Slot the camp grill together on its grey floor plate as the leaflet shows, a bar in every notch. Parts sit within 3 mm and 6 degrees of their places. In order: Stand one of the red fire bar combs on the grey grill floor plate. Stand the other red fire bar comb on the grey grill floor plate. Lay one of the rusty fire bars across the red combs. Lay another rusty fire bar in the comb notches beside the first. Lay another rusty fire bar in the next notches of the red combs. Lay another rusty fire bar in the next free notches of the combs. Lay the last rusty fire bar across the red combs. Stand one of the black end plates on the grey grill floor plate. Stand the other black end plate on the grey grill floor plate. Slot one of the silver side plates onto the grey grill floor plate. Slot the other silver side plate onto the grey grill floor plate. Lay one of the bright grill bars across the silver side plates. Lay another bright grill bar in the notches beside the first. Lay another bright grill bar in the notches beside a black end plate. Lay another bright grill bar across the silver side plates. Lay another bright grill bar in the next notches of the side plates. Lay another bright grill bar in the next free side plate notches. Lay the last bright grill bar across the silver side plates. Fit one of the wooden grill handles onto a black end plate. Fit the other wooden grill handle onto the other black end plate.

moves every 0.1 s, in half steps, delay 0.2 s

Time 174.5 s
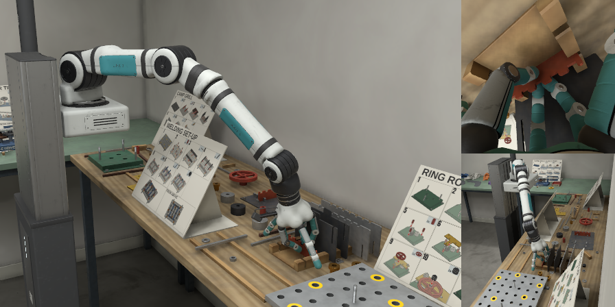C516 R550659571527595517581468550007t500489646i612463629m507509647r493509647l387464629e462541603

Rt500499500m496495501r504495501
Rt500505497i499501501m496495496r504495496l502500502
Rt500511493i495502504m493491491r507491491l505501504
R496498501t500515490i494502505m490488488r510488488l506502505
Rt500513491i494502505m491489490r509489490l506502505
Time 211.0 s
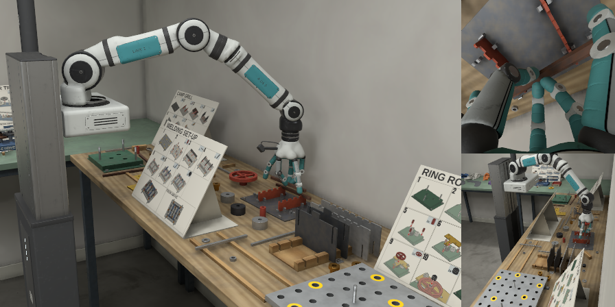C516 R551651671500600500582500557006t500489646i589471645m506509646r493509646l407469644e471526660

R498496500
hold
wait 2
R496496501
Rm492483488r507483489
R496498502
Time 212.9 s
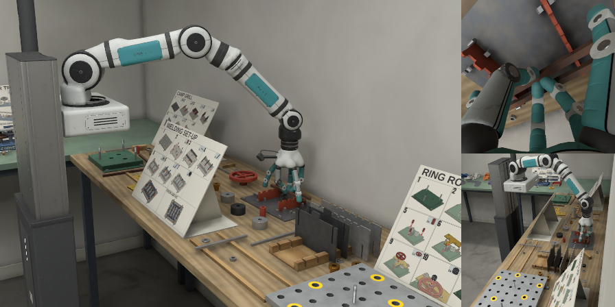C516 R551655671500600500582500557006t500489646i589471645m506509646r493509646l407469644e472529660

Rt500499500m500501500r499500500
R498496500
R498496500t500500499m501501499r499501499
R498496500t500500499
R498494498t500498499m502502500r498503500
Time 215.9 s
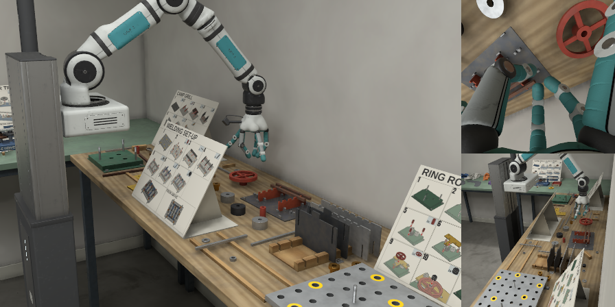C516 R514630702501600500584500554018t500483646i610465632m510514646r490514647l387463629e449493675

R419496565
R419496565502502502500
R419496565
R417496563500502500500
R417494563500504500500
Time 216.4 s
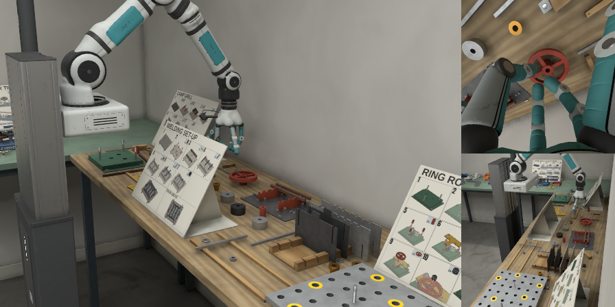C516 R495629719500600500585500553018t500483646i610465632m510514646r490514647l387463629e439488684

R419496565
R419496565502502502500
R419496563
R419496563500502502500
R419496563500502500500
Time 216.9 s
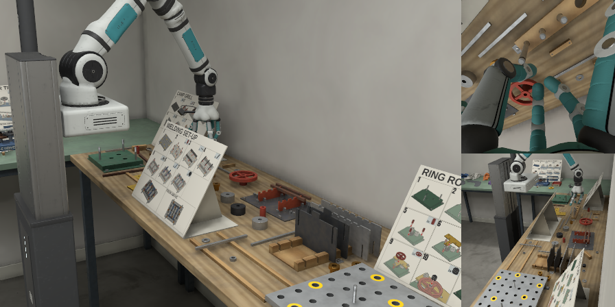C516 R470629739500600500586500550018t500483646i610465632m510514646r490514647l387463629e428485693

R419494565502502500500
R419494563502502502500
R419496563500504502500
R419496563
R419496565502502500500
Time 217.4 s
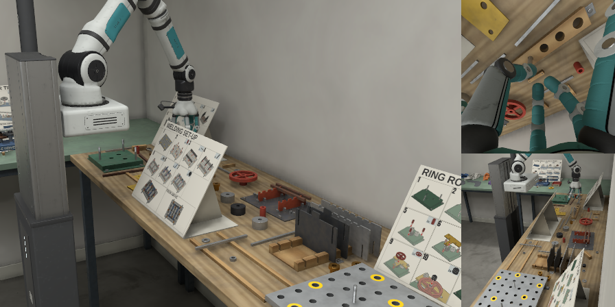C516 R449628758500600499588500548018t500483646i610465632m510514646r490514647l387463629e417486702

R419496563
R419494563502502502500
R419494563500502502500
R419496565500502500500
R419496565502502500500
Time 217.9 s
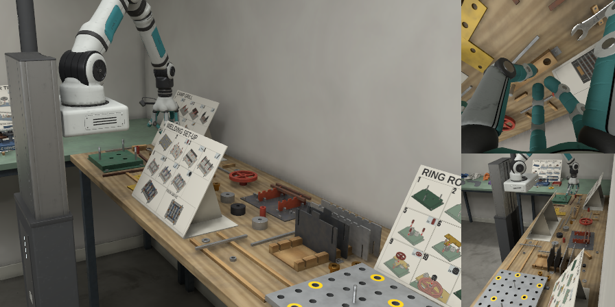C516 R429627774500600500589500546018t500483646i610465632m510514646r490514647l387463629e406489710

R419496563502502502500
R425496558500502502500
R434496551500502500500
R448496539
R463496527502502502500
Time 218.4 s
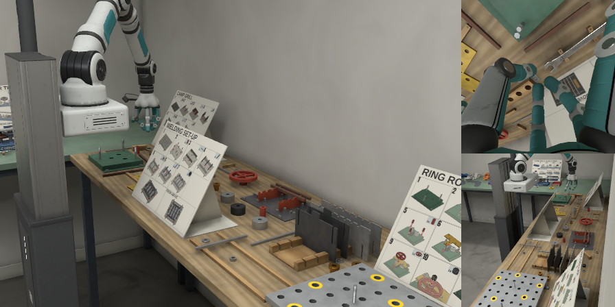C516 R406627794500600499590500544018t500483646i610465632m510514646r490514647l387463629e396496718

R481496512
hold
hold
hold
hold
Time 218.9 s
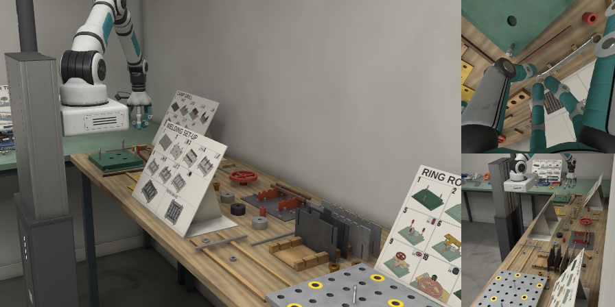C516 R402627798500600500590500544018t500483646i610465632m510514646r490514647l387463629e394497720

R501498496
R501498494
hold
hold
hold
R504514499498500502500
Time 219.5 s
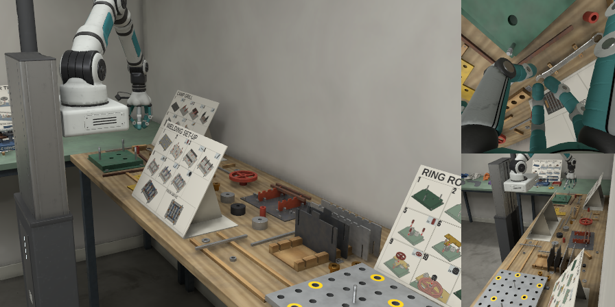C516 R402627797500600500590500544018t500483646i610465632m510514646r490514647l387463629e394497720

R508532501497498506500
R512552502495498509500
R513566504495498511500
R512578502495500511500
R510584501495500509500
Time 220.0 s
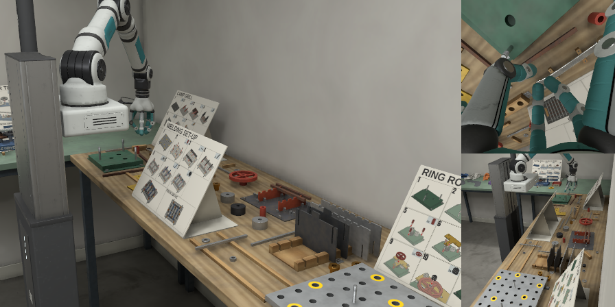C516 R404637798493600497589507545018t500483646i610465632m510514646r490514647l387463629e397506725

R506584499
R502578498500500502500
R499562496
R500548498
R500534498
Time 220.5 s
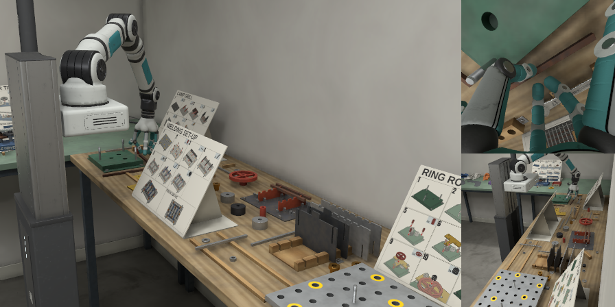C516 R405660799489599494589513544018t500483646i610465632m510514646r490514647l387463629e401523732

R500522498
R499510496
hold
Rt500502501m498499501r502499501
Rt500504501m498498501r502498501
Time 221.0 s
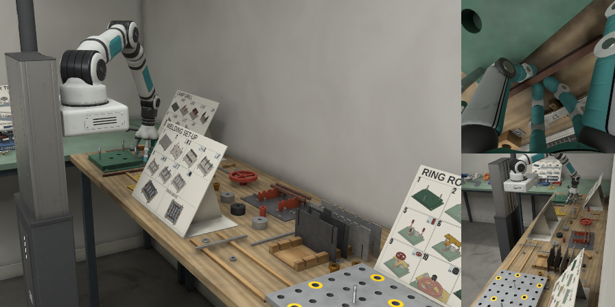C516 R406664799489599495589512544016t500483646i610465632m510512646r491512646l387463629e401527734

Rt500505500m498498501r503498501
Rt500506500m497497501r503497501
Rt500501499m499499500r500502500
Rt500509494i502499498m496495496r504495496l502501502
Rt500517488i499500500m492490491r508489491l506502505
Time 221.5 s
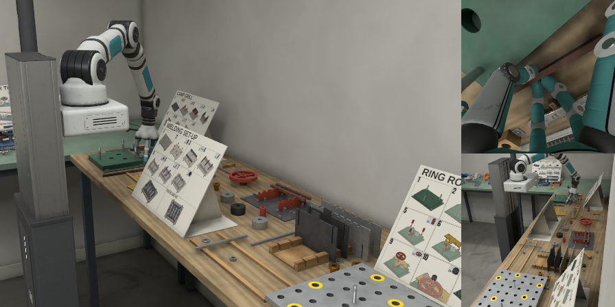C516 R406664799489599495589512544009t500486648i609465632m507509646r493509646l387463629e401527734

Rt500523485i496501503m490486488r512485488
Ri495501504r511485489l506502505
Rt500521486i496501503l506502505
Ri498501502r510485489l506502505
Rl506502504
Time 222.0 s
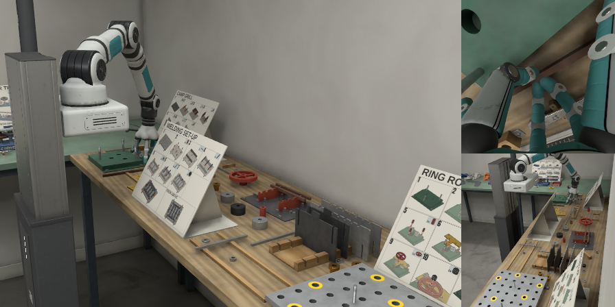C516 R406664799489599495589512544006t500488646i602467639m506509645r494509645l395466635e401527734

Rl506502504
R498500496i499500500r509485489l507502504
R498494496l507502504
R499488496i498500501l507502504
R499482496i495501503l506502503
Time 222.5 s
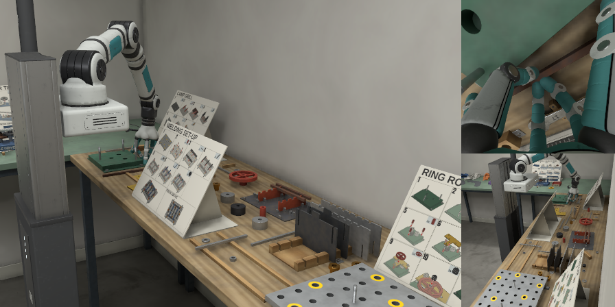C516 R405664799489599494589512544006t500488646i599468640m506509645r494508645l405469642e401527734

R499470496
R499452496
R500432498
R500412498i498501501m491486489l501500500
R507404491
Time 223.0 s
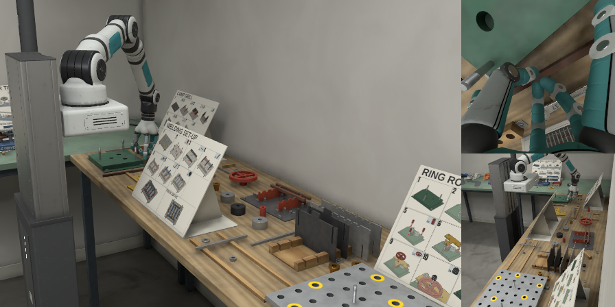C516 R406652799489599494589512544006t500488646i595469643m506509645r494508645l410471645e400519731

R522404481500498500500
R542418466i498501501
R560440450500498498500
R573464440502498498500
R579482438502498498500
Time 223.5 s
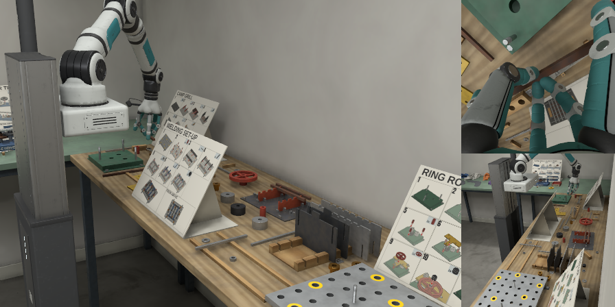C516 R416632791490599495588511546006t500488646i592470644m506509645r494508645l411471645e403502721

R581494435500498498500
R581496435500498498500
R581496435501496496500
R580496433
R581496435500498498500
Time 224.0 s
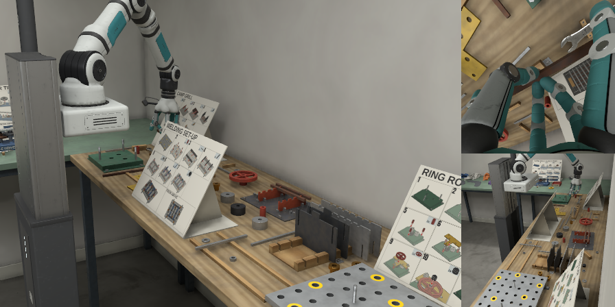C516 R436631775492600496587509548006t500488646i592470644m506509645r494508645l411471645e413494712

R582496435500498498500
R581496435501498496500i499500500m492485489r509484488
R581496435501498496500
R581496435
R581496435500496498500i498501501
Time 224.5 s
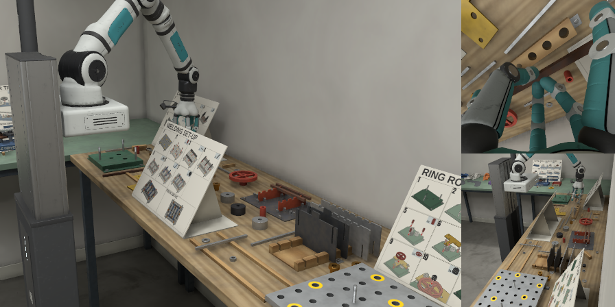C516 R460630756494600497586507550006t500488646i590470645m506509645r494508645l411471645e424491704

R581496435501496496500
R580498433
R577496438502498498500
R571496443502498498500
R558496452499498496500
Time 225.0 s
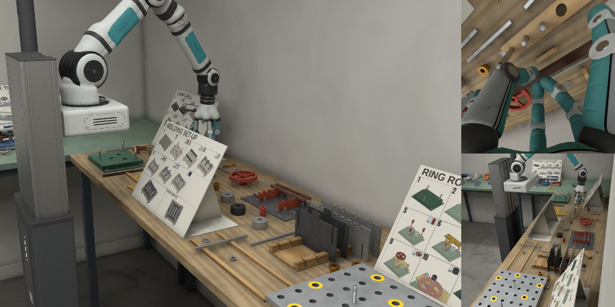C516 R482630739496600498585504552006t500488646i589471645m506509645r494508645l411471645e434491695

R544498464
R526498479
R509498489
R501496496
hold
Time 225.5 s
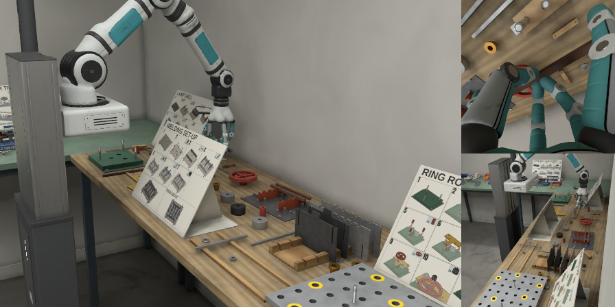C516 R490630733497600498585504553006t500488646i589471645m506509645r494508645l411471645e439492691

hold
Rr508483488 B500497500
B500486500
R499498496502500500500 B500472501
R503496490 B501458501
B501448501
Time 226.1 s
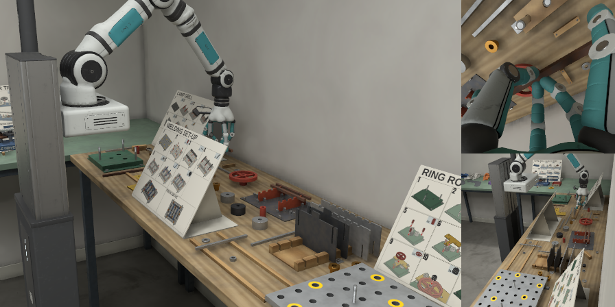C516 R493630729498600498585503553006t500488646i589471645m506509645r494508645l411471645e441492686

B501442501
B500440501
B500442501
B500448501
B501458501
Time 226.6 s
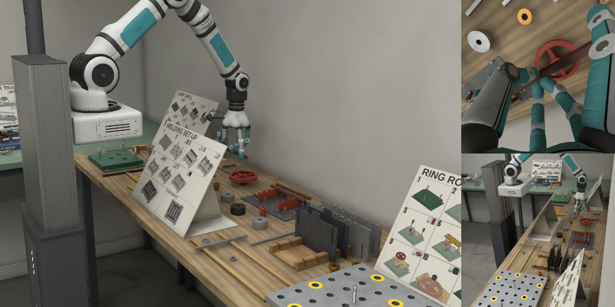C516 R508630704497600498585503553006t500488646i589471645m506509645r494508645l411471645e457491660

B500470500
B500483500
hold
hold
hold
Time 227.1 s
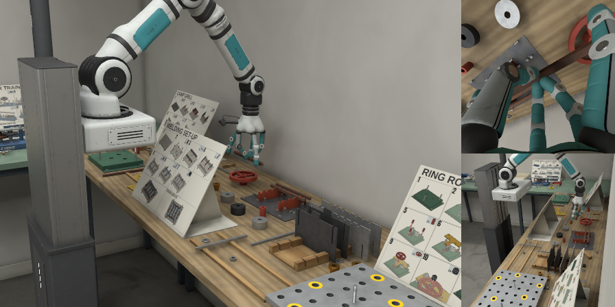C516 R517630690497600499584503553006t500488646i589471645m506509645r494508645l411471645e465491648

hold
hold
R514498484
R527498476
R544498464502498498500
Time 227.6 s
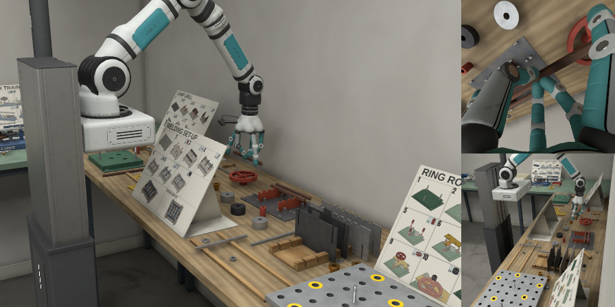C516 R517630690498600498584503553006t500488646i589471645m506509645r494508645l411471645e465492648

R557498455m493485490
R566498447502498498500
R571500443
R573508442500496498500
R570518445502496498500
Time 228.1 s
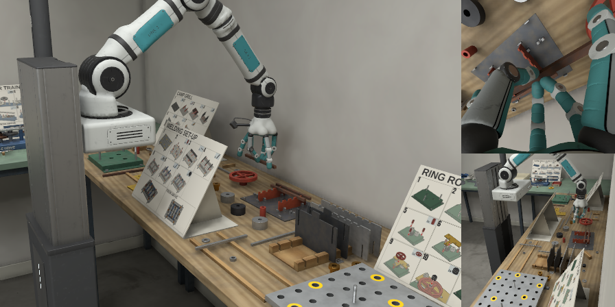C516 R533630678499600499584501555006t500488646i589471645m506509645r494508645l411471645e472495641

R553538457
R536558469
R518568484
R505566493
R498552498
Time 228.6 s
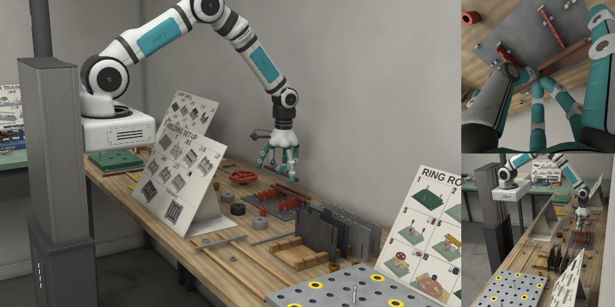C516 R546643668499600500583501556006t500488646i589471645m506509645r494508645l411471645e483506638

R498536498
R498518498
hold
hold
hold
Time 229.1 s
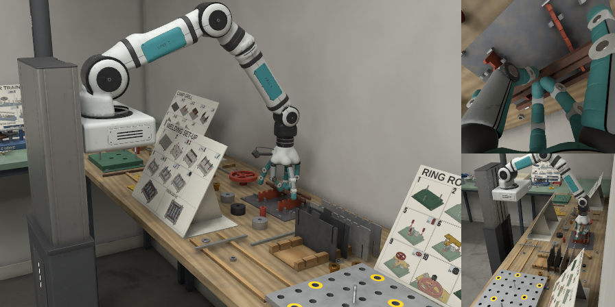C516 R546652667500600500583500556006t500488646i589471645m506508645r494508645l411471645e486512639

Rt500520487r507482488
hold
R498496500
hold
R498498500
hold
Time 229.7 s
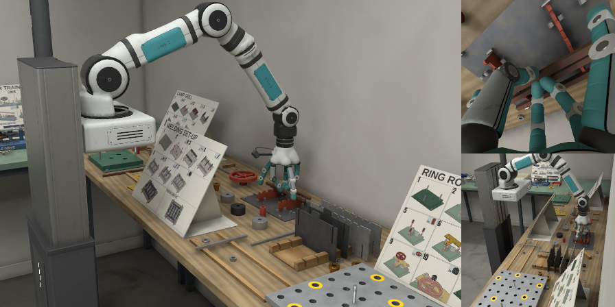C516 R546652668500600500583500556006t500488646i589471645m506508645r493508645l411471645e485512640

hold
hold
R498500498496498502500
R500502500491498507500
R500504500489498507500
R500506500493498505500
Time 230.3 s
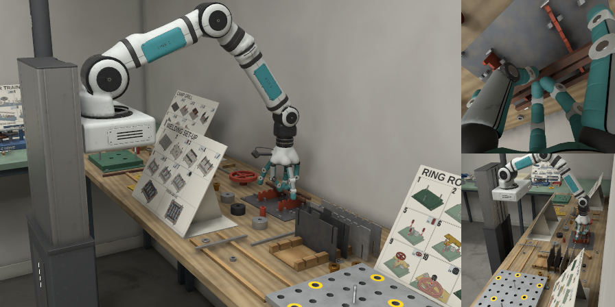C516 R546652668498600498582503557006t500488646i589471645m506508645r493508645l411471645e486514641

R500510498496500502500
R500510498
R498506498
hold
hold
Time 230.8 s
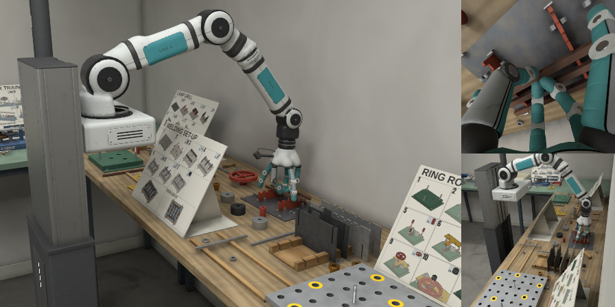C516 R546655668495600493582508557006t500488646i589471645m506508645r493508645l411471645e487517642

Rt500511494m497492496r504491495
Rt500501500m500500501r501500500
R498498498t500499500m500501500r500501500
Rm501501499
R500496498t500500499m501501499r499501499
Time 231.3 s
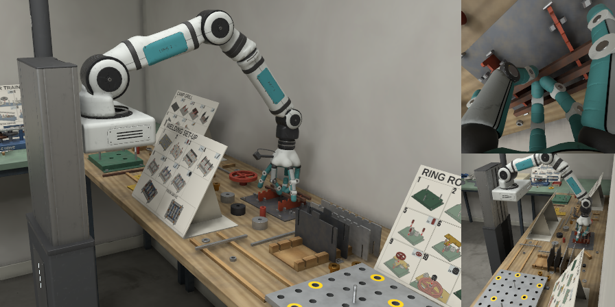C516 R546655668495600493582508557008t500486648i589471645m506509646r493509646l411471645e487517642

Rt500499499i502499499m501502500r499501500l498500499
R500494498t500498499m501502500r498502500
R498494498r499502500
R498492498i506498497l494498497
R500490498i513496492m501502501r499502501l489496494
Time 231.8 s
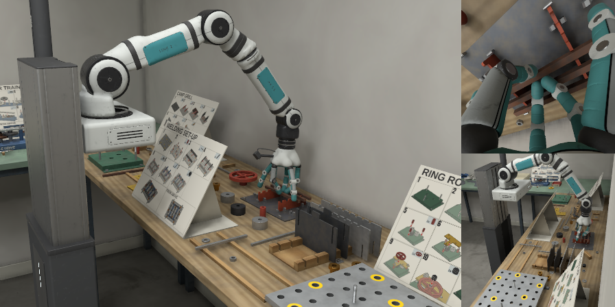C516 R546654668495600493582508557012t500484646i590471645m508510645r491510645l410471644e487517642

R500486498i514495491m502502501r499502501l484494490
R500486498i513496491m502502501r499502501l486495490
Ri511497492m501502501l490497492
Ri507498494l494498495
Ri504499496l496499497
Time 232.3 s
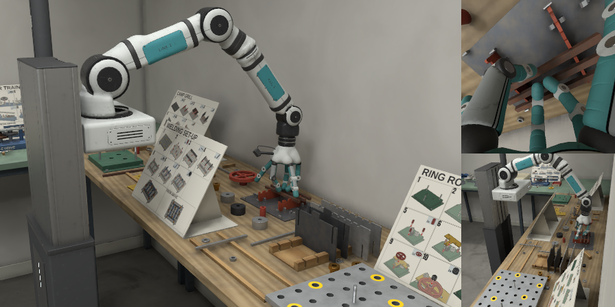C516 R546652668495600493582508557017t500484646i608465633m510513646r490513646l392465633e486515642

R498498498i502499498
R498494498l499500499
R498480498
R498460498
R498434500l497499497
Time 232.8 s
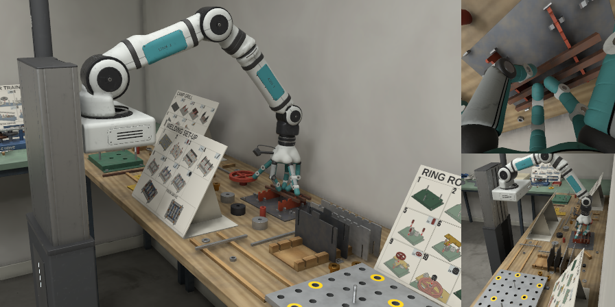C516 R546650668495600493582508557017t500484646i612463629m510514646r490513646l389464631e486514641

R494416503500498502500
R478414519500490500500
R458422536500482500500l498499498
R442438552500476500500
R431454563500472500500
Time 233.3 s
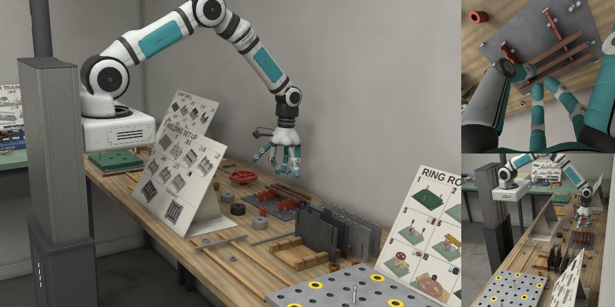C516 R541630673495600493578508563017t500484646i612463630m510514646r490513646l388464630e477500641

R428464566502472500500
R426466566502472500500
R426468566502472502500
R426472566502474502500
R426476566502476500500
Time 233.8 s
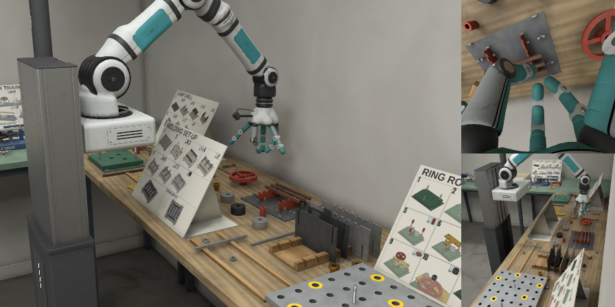C516 R522620691498600493558507581017t500484646i612463630m510514646r490513646l387463629e464490647

R424478566502478500500
R424480566502480502500
R421484564502482502500
R421488564502484500500
R421492564502486500500
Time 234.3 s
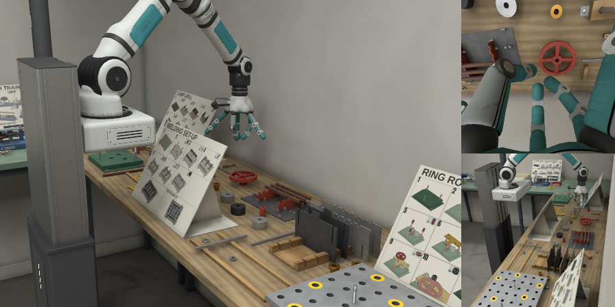C516 R502615710499600494541506591017t500484646i612463630m510514646r490513646l387463629e452486654

R419494563502488502500
R415498559502486502500
R412500552502484500500
R409502546504482499500
R406504540504480501500
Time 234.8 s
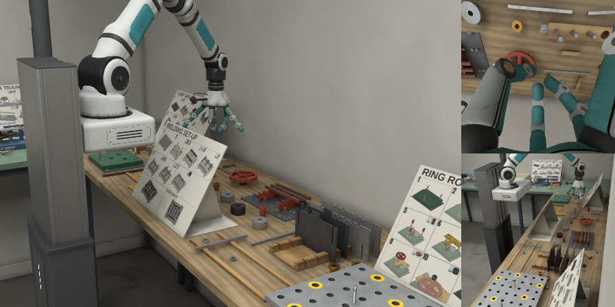C516 R482614726500600495530505595017t500484646i612463630m510514646r490513646l387463629e442487661

R404508534502478502500
R401510529502476502500
R398510525502474502500
R398510521502472502500
R399512517502472502500
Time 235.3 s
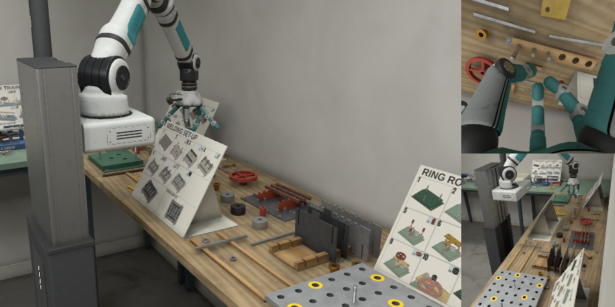C516 R453617738501600497507503600017t500484646i612463630m510514646r490513646l387463629e431487666

R399514515502472502500
R399516513502472502500
R399516511502470502500
R399514511502470502500
R397512511502470502500
